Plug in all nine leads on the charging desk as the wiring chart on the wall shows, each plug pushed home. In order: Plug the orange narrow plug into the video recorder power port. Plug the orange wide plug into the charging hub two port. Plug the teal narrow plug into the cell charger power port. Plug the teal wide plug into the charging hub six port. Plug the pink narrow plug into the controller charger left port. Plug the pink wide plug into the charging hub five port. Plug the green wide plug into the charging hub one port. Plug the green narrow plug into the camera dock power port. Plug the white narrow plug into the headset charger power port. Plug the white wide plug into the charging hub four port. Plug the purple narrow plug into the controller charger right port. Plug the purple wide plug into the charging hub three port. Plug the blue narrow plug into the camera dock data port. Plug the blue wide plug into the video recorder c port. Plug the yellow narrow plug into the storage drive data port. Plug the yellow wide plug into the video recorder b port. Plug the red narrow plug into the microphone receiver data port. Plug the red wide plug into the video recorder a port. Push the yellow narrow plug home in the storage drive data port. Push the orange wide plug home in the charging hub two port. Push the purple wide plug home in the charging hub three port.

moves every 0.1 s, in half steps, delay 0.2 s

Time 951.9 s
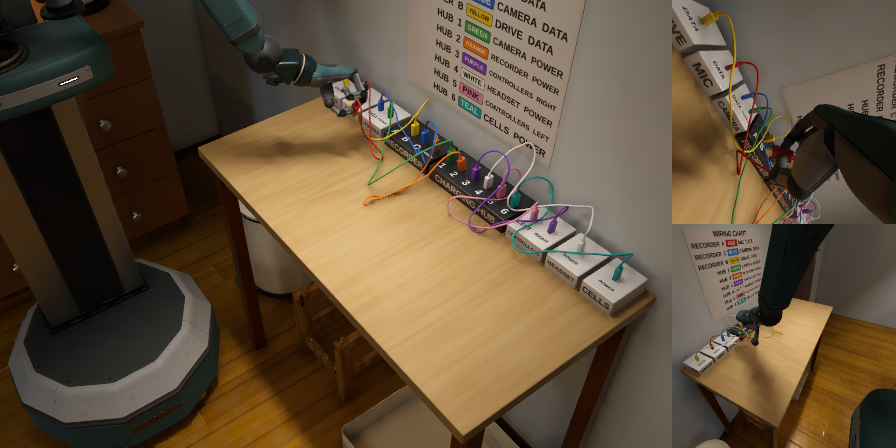C543 R497694544550583474580469552000t518534606i519554608m506545563e409579536

R397530503520504474500t500508497i500492496
R397532505522504474500
R401534506521502476500
R419550505517500479500
R442568504512500484500
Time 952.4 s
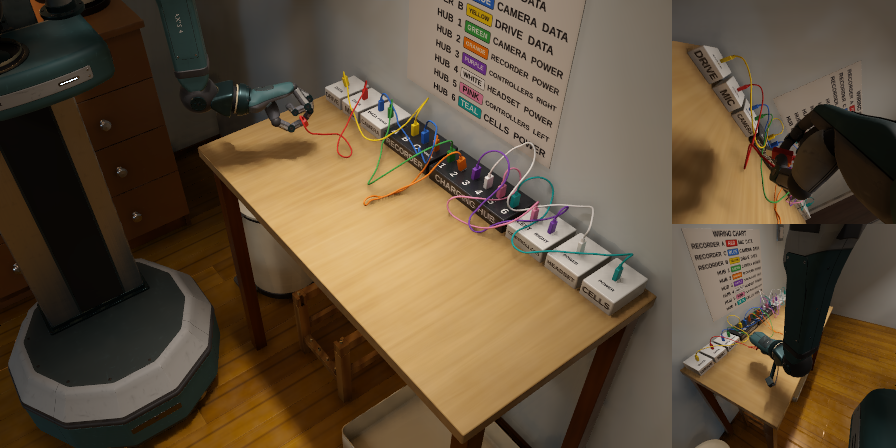C543 R470700546567573486571442540000t517534607i519554608m506545563e413589538

R469568502508500491500
R488556499t502507497i502493496
R498538500t501505498i501495497m500500499
R500526500t501504498i501496497m500500501
hold
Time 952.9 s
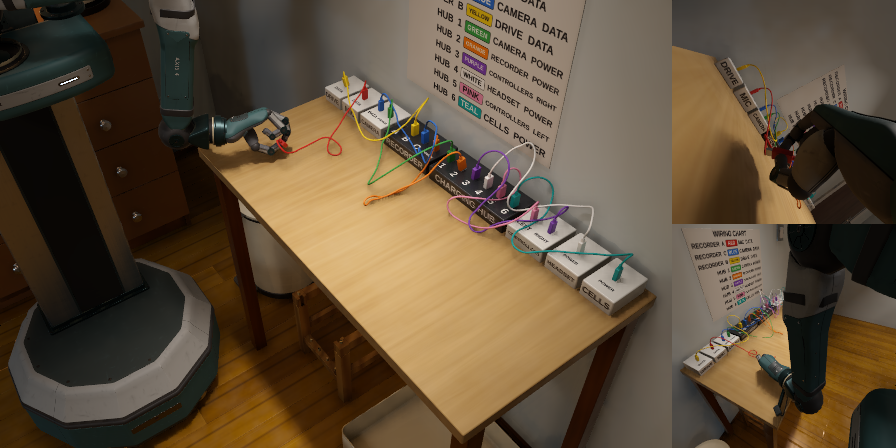C543 R462715546572568491567434536000t518534607i520554608m506545563e417608539

hold
hold
Rt500502499i500498499
Rt500500501i500499500
R500498500t500498500i500502500
